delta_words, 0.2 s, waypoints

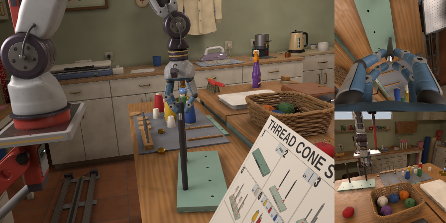R 28 257 951, 1 100 0, -98 1 21, 13, tips 18 -15 147, 18 14 147, -18 12 147, -18 -12 146. Base. Camera 458, -2 27 96, 100 8 0

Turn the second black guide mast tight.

R right 2 cw 6 close 13t500518492i500480490m500480490r500519490
